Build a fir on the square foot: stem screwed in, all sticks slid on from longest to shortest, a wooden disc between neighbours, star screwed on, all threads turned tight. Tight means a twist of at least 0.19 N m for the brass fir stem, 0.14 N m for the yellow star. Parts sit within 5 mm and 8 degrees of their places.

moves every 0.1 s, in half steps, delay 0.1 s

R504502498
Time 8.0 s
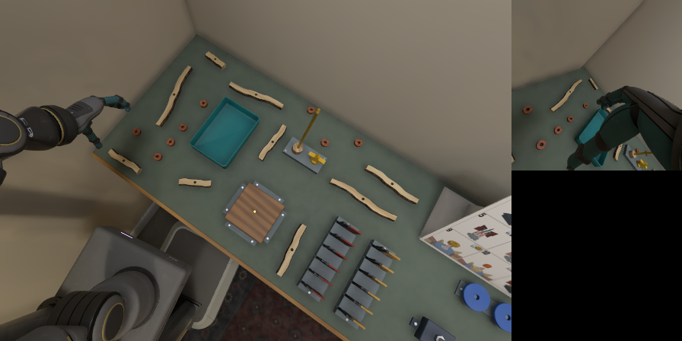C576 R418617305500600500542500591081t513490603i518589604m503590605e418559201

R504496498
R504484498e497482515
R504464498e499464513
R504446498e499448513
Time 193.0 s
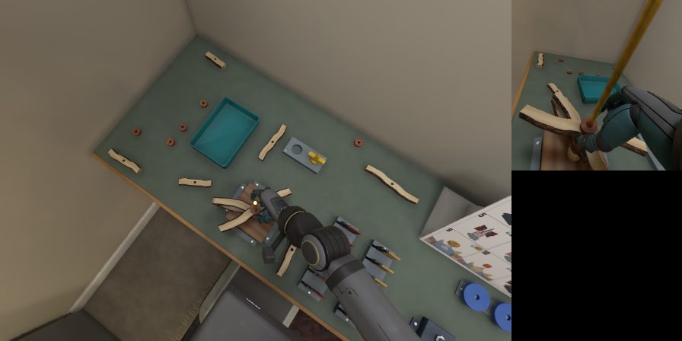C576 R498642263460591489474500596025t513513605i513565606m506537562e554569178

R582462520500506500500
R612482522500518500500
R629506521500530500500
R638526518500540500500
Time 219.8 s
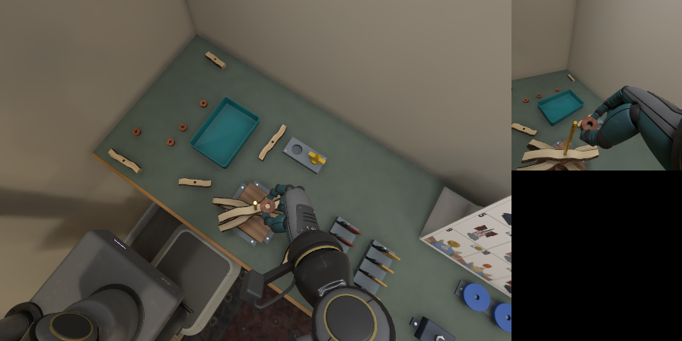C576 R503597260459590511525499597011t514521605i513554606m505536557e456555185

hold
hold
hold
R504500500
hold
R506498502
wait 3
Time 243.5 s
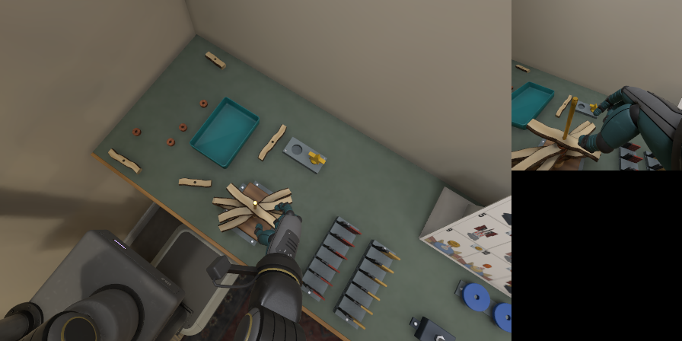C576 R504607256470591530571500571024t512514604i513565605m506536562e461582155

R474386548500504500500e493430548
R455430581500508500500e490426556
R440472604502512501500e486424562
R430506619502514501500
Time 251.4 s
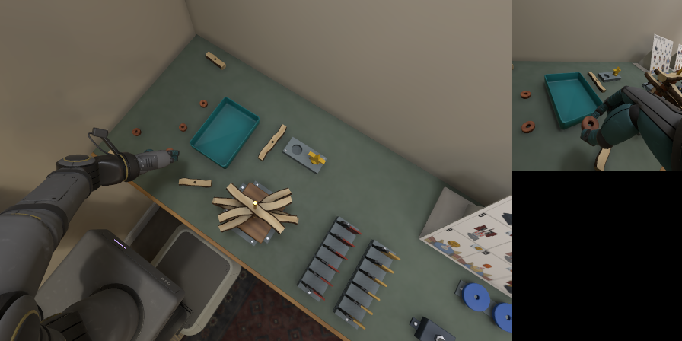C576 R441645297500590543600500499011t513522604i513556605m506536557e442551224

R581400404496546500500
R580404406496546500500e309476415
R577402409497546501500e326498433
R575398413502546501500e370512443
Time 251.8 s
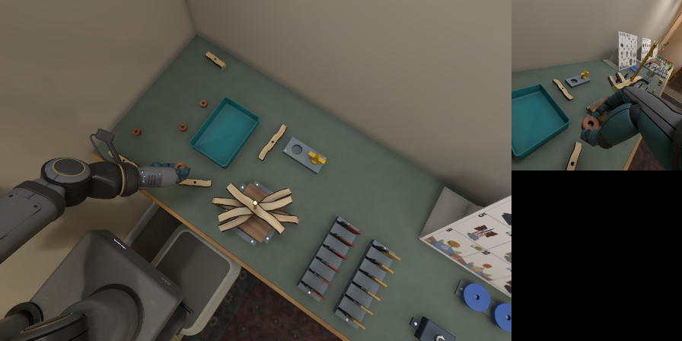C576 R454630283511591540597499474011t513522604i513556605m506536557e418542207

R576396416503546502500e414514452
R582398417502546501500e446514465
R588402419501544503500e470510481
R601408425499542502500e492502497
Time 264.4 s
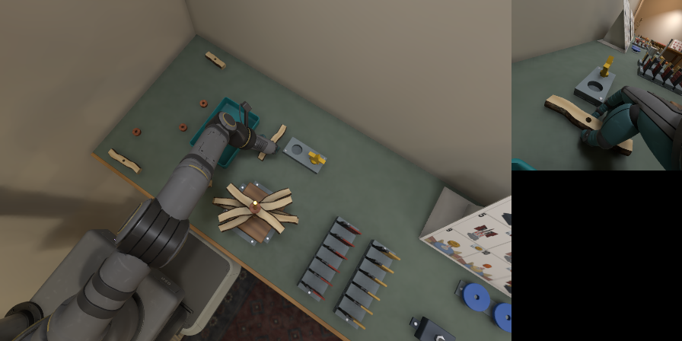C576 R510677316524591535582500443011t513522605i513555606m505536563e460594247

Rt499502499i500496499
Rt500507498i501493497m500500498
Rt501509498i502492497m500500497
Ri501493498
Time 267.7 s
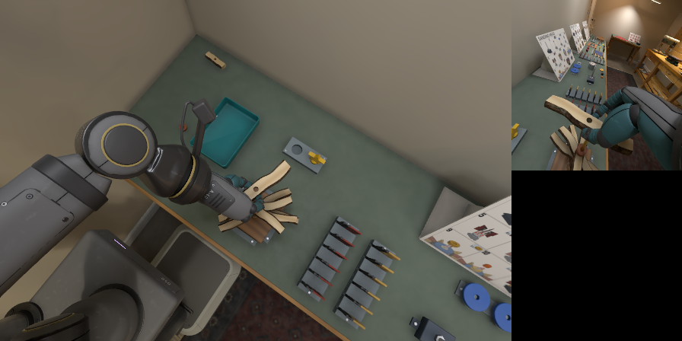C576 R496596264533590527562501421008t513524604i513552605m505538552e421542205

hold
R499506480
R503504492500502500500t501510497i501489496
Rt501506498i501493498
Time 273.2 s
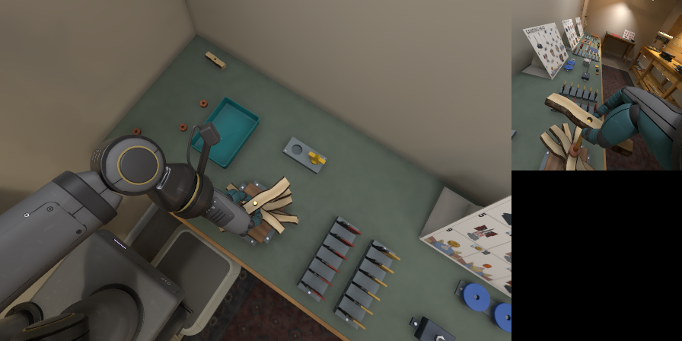C576 R496602260535590525558500419008t514525604i513552605m505538552e421542205

R502508497
hold
hold
R504504498
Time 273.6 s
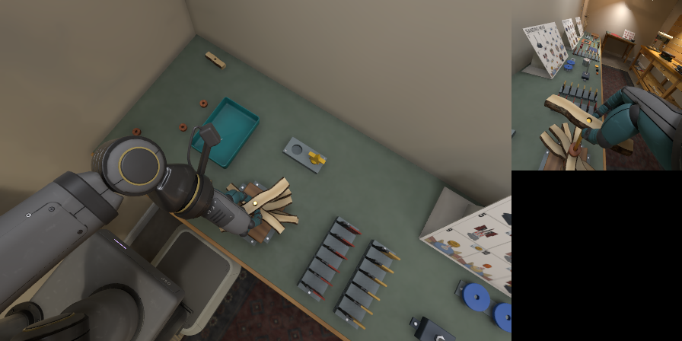C576 R496603260535590525558500419008t513524604i513552605m505538552e421542205

hold
hold
R504518498
R503536499
R503562499
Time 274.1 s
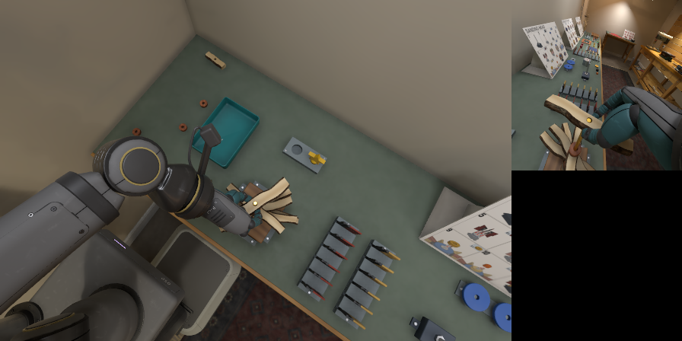C576 R496604260535590525558500419008t513524604i513552605m505538552e422542205

R503580499
R503590499
R503590499
R501580498t500514496i502486495
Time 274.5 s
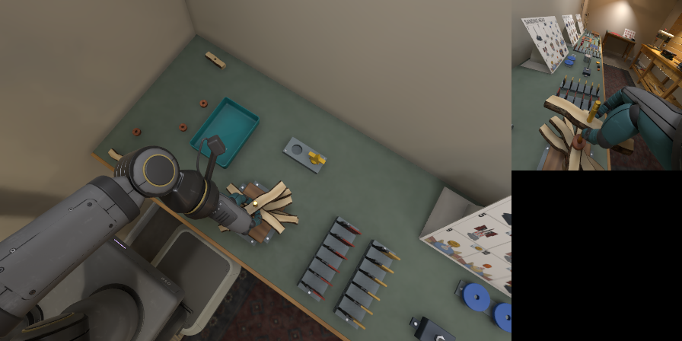C576 R496615260535591525558500418008t513524604i513552605m505538552e426542206

R501566498t501515495i503485494
R501548498t501510497i502489496
R503532499t500506499i501494499
Rt500502500i500498500
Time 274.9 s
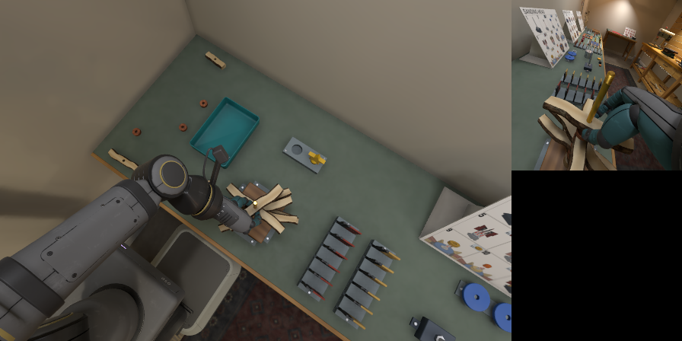C576 R496625260535591525558500418009t512524604i513552605m505538552e432543208

Rt500501500i499500500
Rt500499500i500501500
Rt500499500i500502500
Rt500498500i500502500
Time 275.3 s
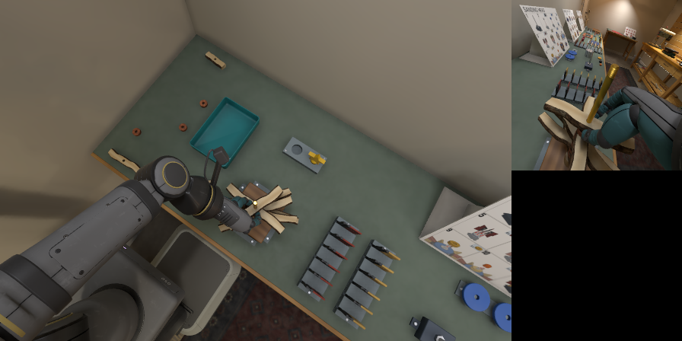C576 R496626260535590525558500419011t512522605i513554606m505538552e433544209

Rt500494500i500506500m500500501
Rt501491500i500510500m500499505
Rt501493500m500498506
Rm500498506
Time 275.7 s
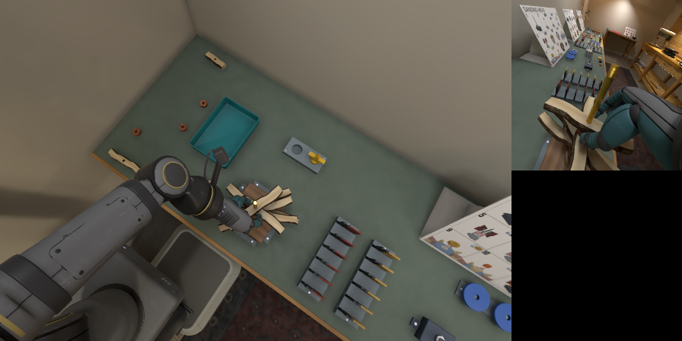C576 R496626260535590525558500419021t513516605i513561606m505537555e433544209

Rt500499500m500500505
Rm500500504
hold
hold
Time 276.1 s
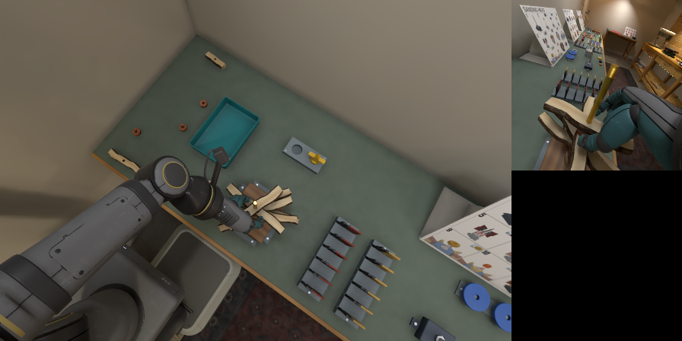C576 R496626260535590525558500419024t513514605i513565606m505536561e433544209

R494484494
R485462486
R469432475
R452416474499496502500
R438438500499484502500
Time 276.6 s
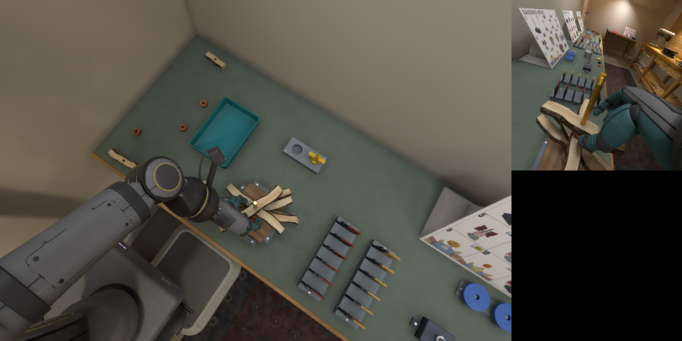C576 R494621259535590525558500419024t513514605i513565606m505536562e427542207

R430476536499472502500
R432522573500460500500
R437556595500454500500
R441574602500450500500
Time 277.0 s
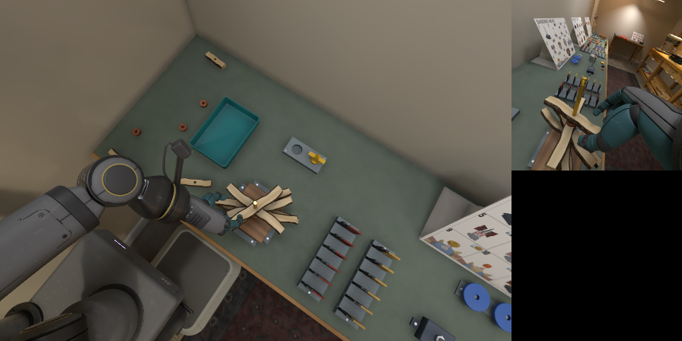C576 R484615262532591528567500426024t513514605i513565606m505536562e415541204

R443580604501446503500
R445580600501446503500e588516545
R447576594502444501500e588522547
R448570585502446501500
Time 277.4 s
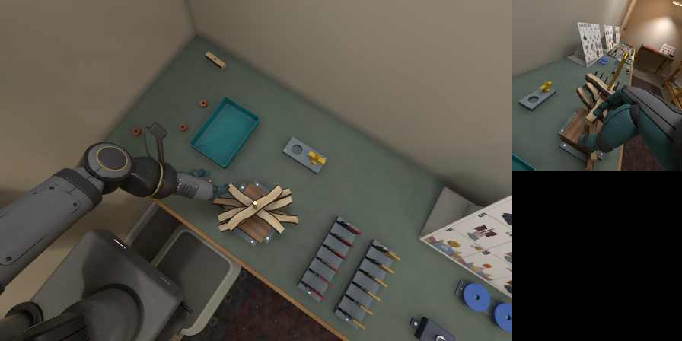C576 R474626278523591535584500446024t513514605i513565606m505536562e425542208

R449566579502446501500
R450564575502446501500
R451562573502444501500
R452562571502444501500
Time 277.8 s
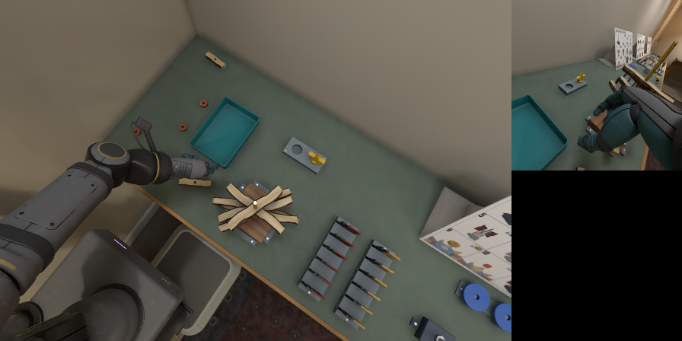C576 R466636291512591540596500473024t513514605i513565606m505536562e436546214

R452562571502444501500
R453562570502446501500
R452562571502446501500
R452562571502446501500
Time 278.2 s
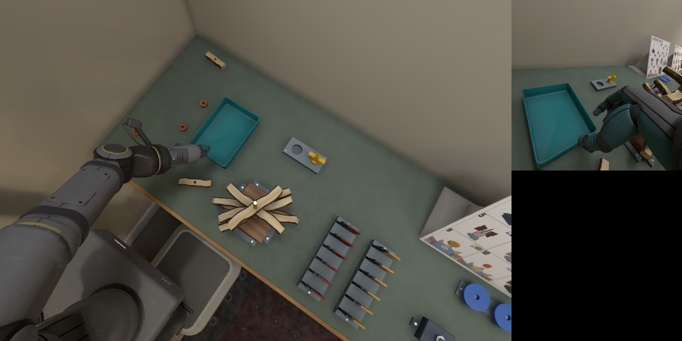C576 R457645303499591542600500502024t513514605i513565606m505536562e444551221

R453562572501446498500
R453562572501446498500
R455562571501446498500
R458558566502450501500e526564560
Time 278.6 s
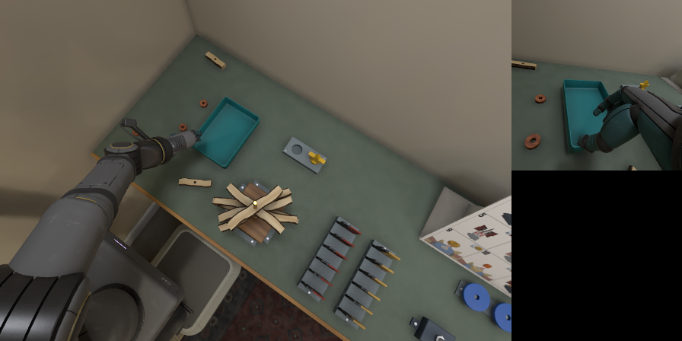C576 R449655314487591540595500530024t513514605i513565606m505536562e449558230

R463552557502454501500e520562553
R472540544502464501500e512550544
R482528531502474501500e504538534
R491518518e500526526
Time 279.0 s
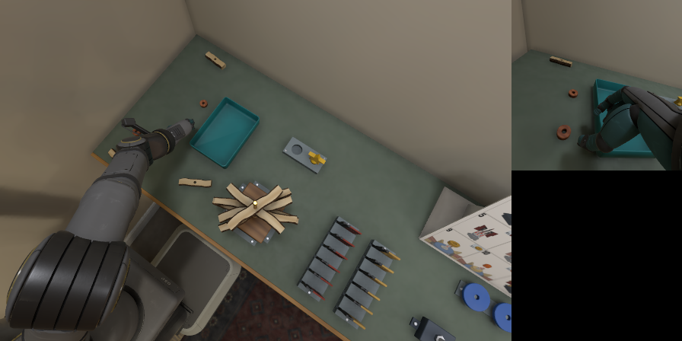C576 R442663324477591536585500553024t513514605i513565606m505536562e454567236

hold
hold
hold
hold
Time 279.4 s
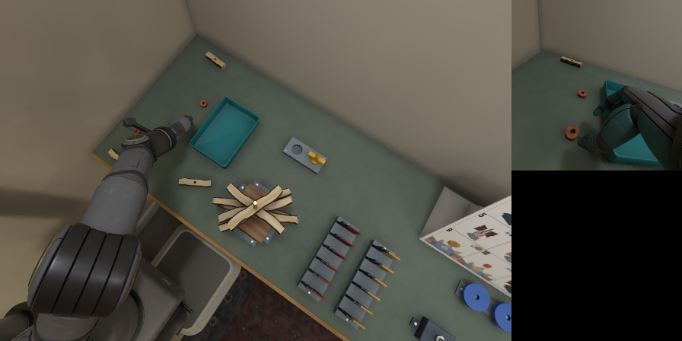C576 R440665326475590535582500558024t513514605i513565606m505536562e455569238

R498520506500502500500
R492540516500506500500
R486558522500508500500
R485564524501508498500
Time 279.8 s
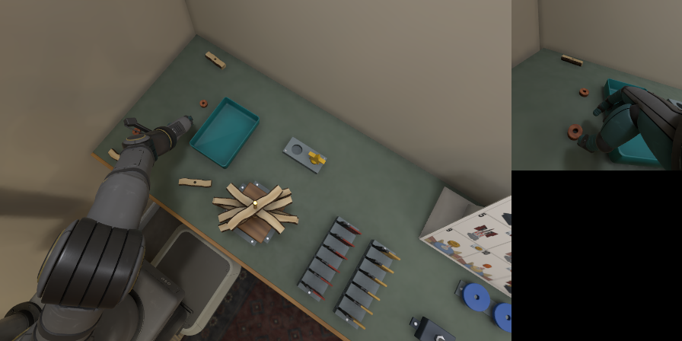C576 R440668328475590535582501557024t513514605i513565606m505536562e455571239

R488560518
R492548512
R497532505500502500500
hold
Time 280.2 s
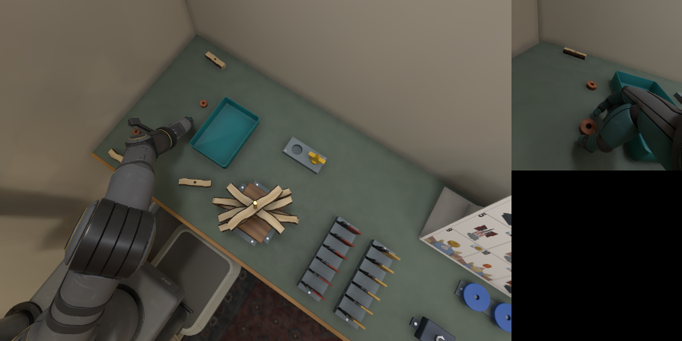C576 R437676331477591536584500555024t513514605i513565606m505536562e454579246

hold
Rt500503500i500496500
Rt500505500i500494500
Ri500494500
Rt500505500i500494500
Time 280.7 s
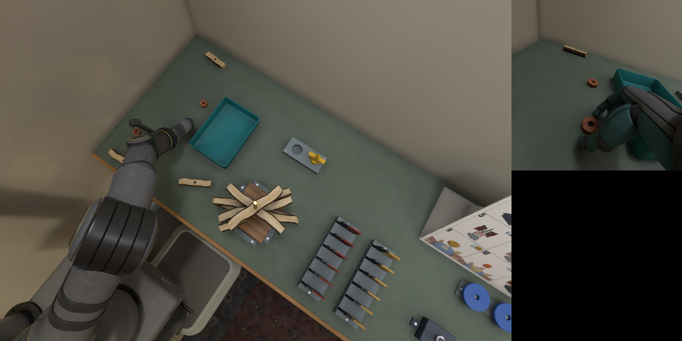C576 R437677331477591535584500554022t513515605i513562606m505536562e454580247

Rt500505500i500493500
Ri500493500
Rt499505500i500493500
Rt499502500i500494500
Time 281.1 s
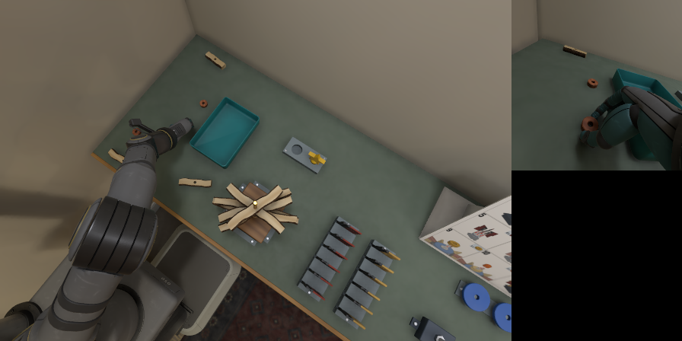C576 R437677331477591536584500554013t513520605i513556606m505536562e454580247

Rt500504499i501493498
Rm500500498
Rt501508499i501491498
Rt500507499m500500497
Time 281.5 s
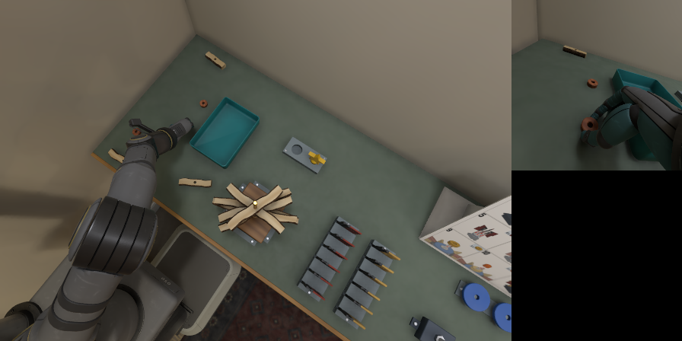C576 R437677331477591536584500554012t513521605i513554606m505536562e454580247

hold
hold
hold
R503484495i501493498m500501499
R506462487
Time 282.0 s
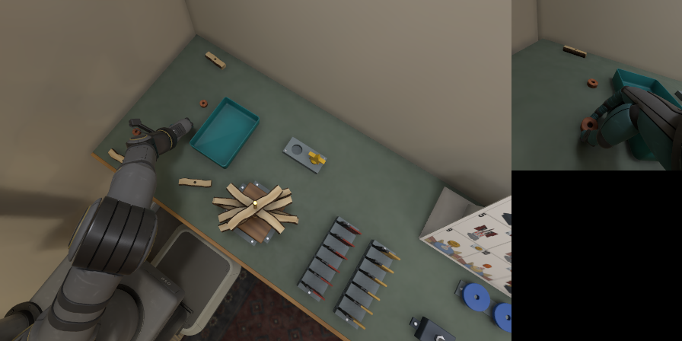C576 R437677331477591536584500554012t513521605i513554606m506536559e454580247

R513430473e493446470
R524406456500498500500
R542392439500492500500
R557388427500486500500
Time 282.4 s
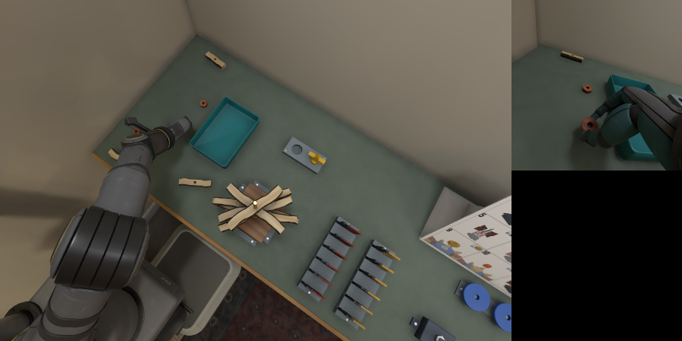C576 R438669328477591536584500554012t513521605i513554606m506537558e454573242

R568390420500482500500
R575394417500480500500
R580396416500478500500
R580404413497478501500
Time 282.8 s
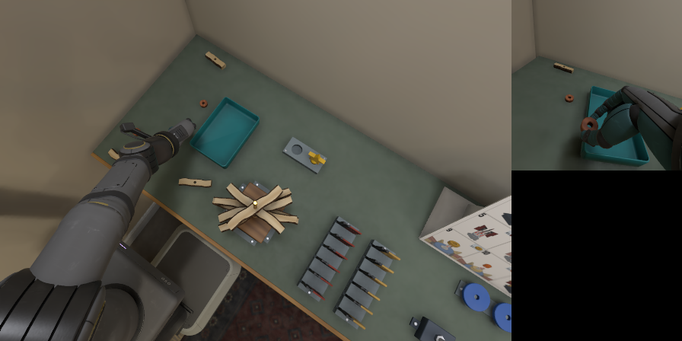C576 R447652317474591534580500561012t513521605i513554606m506537558e451556225

R575414420497480501500e384436444
R567420429500482500500e389454462
R562420437502484501500
R565414432502482501500
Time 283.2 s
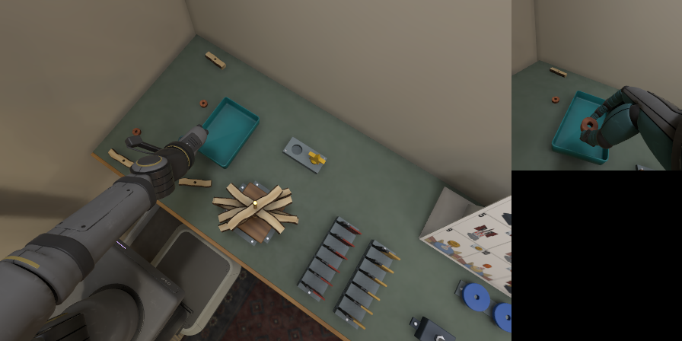C576 R458637305471591530572500569012t513521605i513553606m506537558e436545213

R570408424502480501500
R576404418500478500500
R580402413499478502500
R581400414497478501500
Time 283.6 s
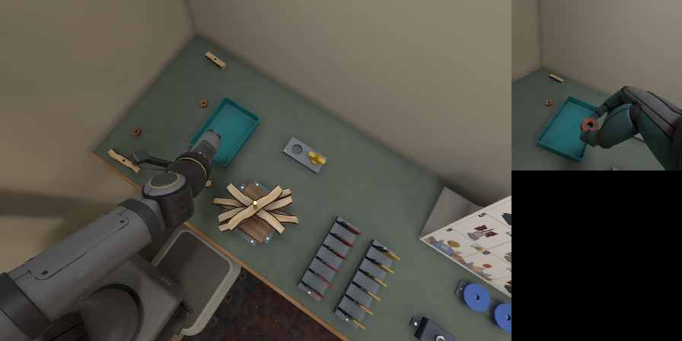C576 R468622295468590529565499576012t513521605i513553606m506537558e427542207

R584400414497478501500t501507498
R586402415497476501500
R590406413497474501500
R596422410499470502500
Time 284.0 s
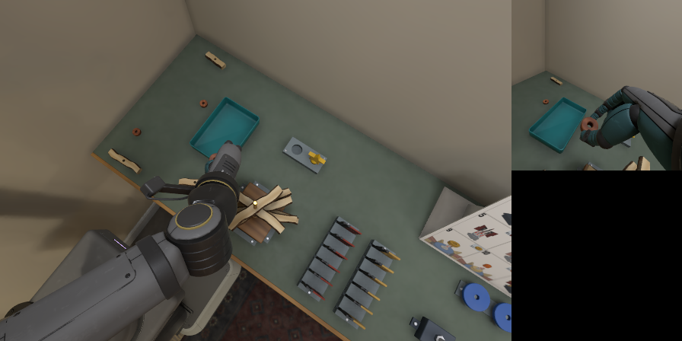C576 R480606282465591524556499583012t513521605i513553606m506537558e426542203

R603442407499464502500
R600472415499460502500
R591496425500460500500
R572510444500468500500
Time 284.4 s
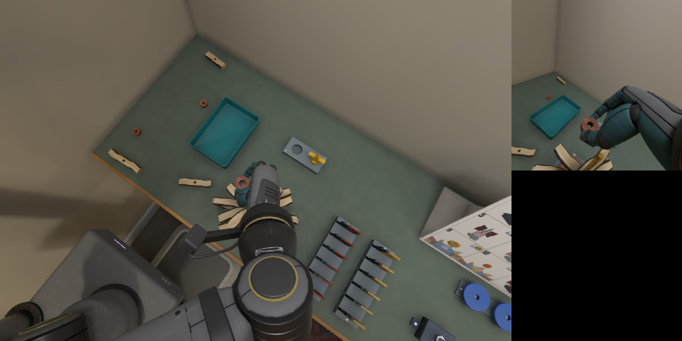C576 R494595268461591517540500592012t513521605i513553606m506537558e436544205

R551514461500476500500
R531512477
hold
hold
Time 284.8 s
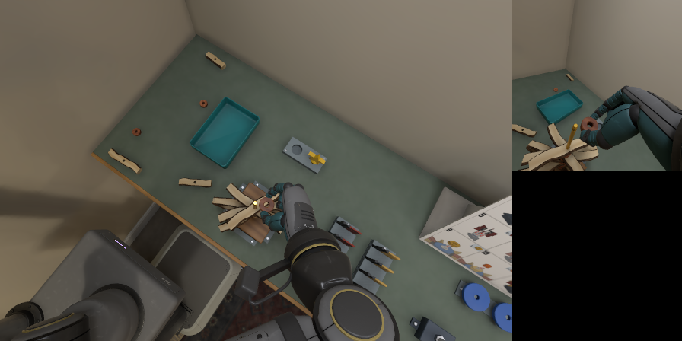C576 R503596261459591511526500597012t513521605i513553606m506537558e447548206

hold
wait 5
R504500500
hold
hold
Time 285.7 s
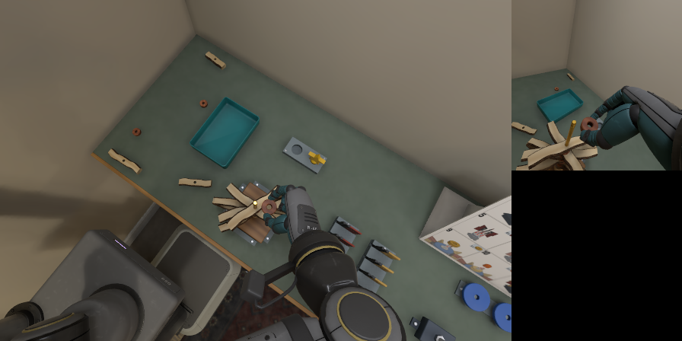C576 R504597260459591511525500597012t513521605i513553606m506537558e448549206

R504502500
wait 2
R495502504
R484502506
R475504510
R470506509
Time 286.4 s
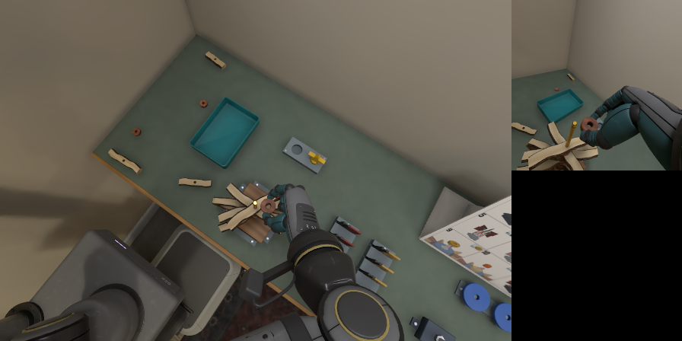C576 R503597261459591511525500597012t513521605i513553606m506537558e447548206

R478508508
R487510506
R495512504
R499514502
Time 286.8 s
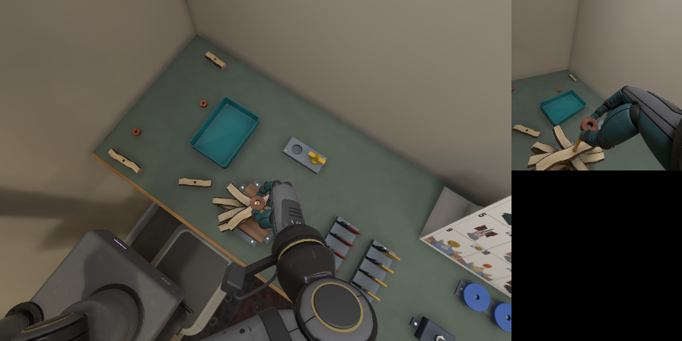C576 R499597262459591511525500597012t513521605i513553606m506537558e443547206

R502514501
R503514499
hold
hold
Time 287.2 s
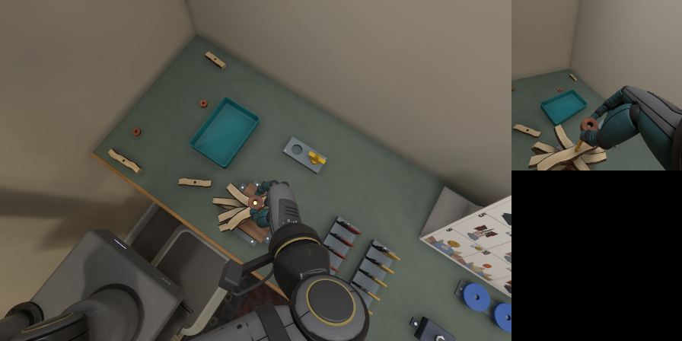C576 R498599262459591511525500597012t513521605i513553606m506537558e443547206

hold
hold
R504508500
R504514500
R504520500
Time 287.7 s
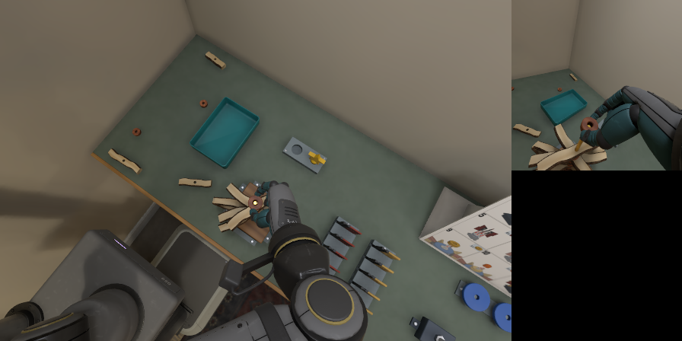C576 R498600262459591511525500597012t513521605i513553606m506537558e443547206

R504522500
hold
hold
hold
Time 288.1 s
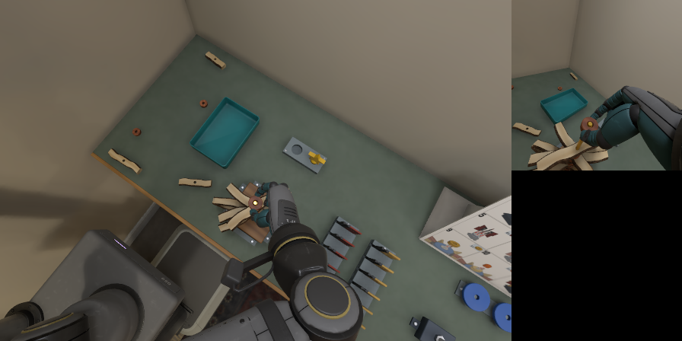C576 R498602262459591511525500597012t513521605i513553606m506537558e444547206

hold
R503522499
R503542499
R503570499
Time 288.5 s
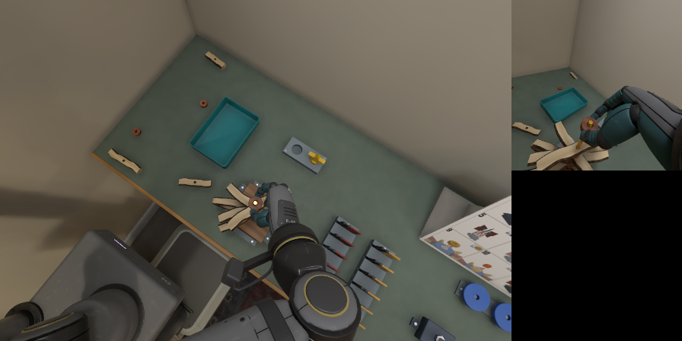C576 R498604262459591511525500597012t514521605i513553606m506537558e444547206

R504588500
R504588500
R504576500
R503556499
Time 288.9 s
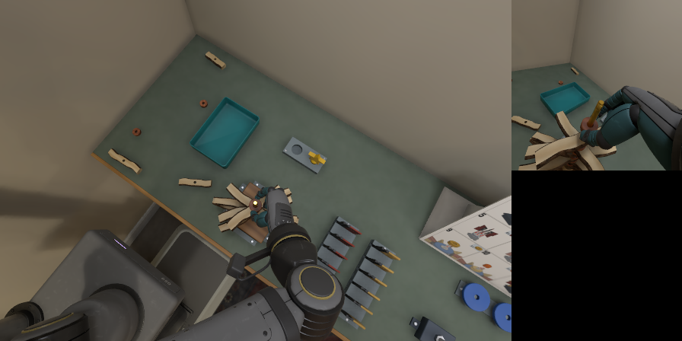C576 R498616262459591511525500597012t514521605i513553606m506537558e447548207

R503538499t500506499i500495498
R503524499t500502500i500498500
Rt500499500i500501500
Rt500499500i500501500
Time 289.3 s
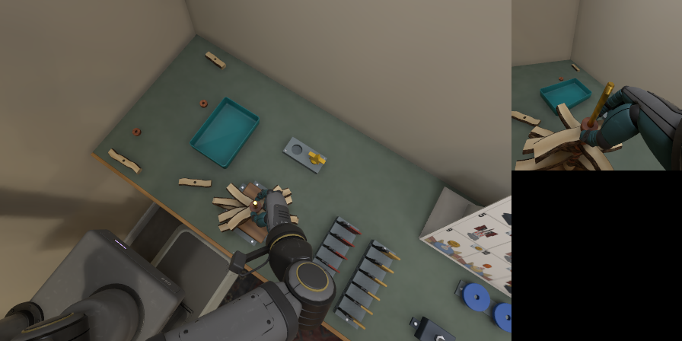C576 R498622262459591511525500597013t514520605i513554606m506537558e449549207

Rt500498500i500502500
Rt500498500i500502500
Rt500495500i500507500m500500501
Rt500492500i500510499m500500502
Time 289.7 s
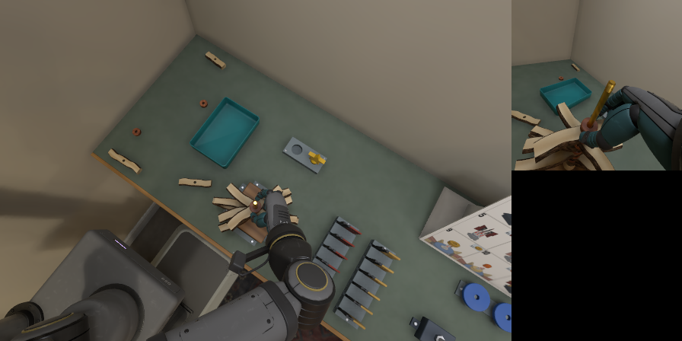C576 R498622262459591511525500597016t513518605i513556606m506537558e449550207

Rt499495500m500499503
Rt499499499i500505499m500499503
Rt500501500i500501500
Rt500501500m500500502
hold
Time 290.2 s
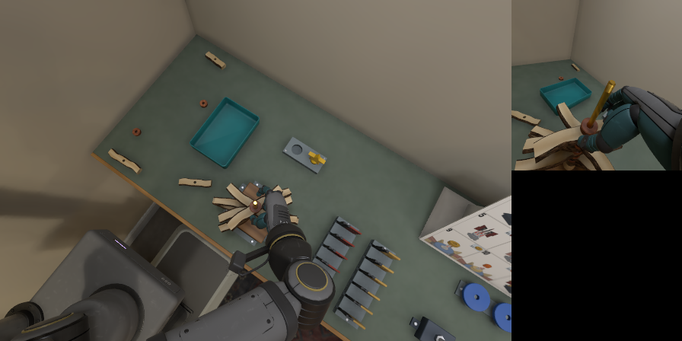C576 R498622262459591511525500597025t513514605i513565606m506536562e449550207

hold
R514484497
R525462495
R539432492
R545406489
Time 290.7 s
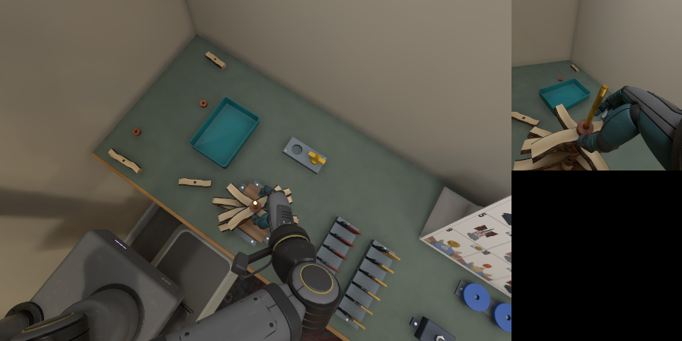C576 R500619262459591511525500597024t513514605i513565606m506536562e449550207

R541384488
R527368491
R499366497500504500500
R470376502500508500500
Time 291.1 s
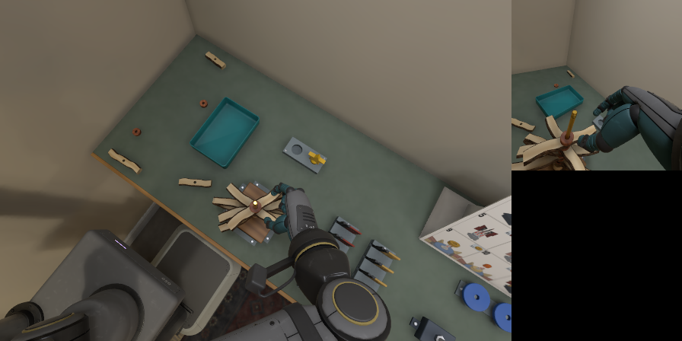C576 R505601260459591511525500597024t513514605i513565606m506536562e449550207

R430416509502514501500
R395458518501516503500
R375498531501516503500
R368522543499512502500
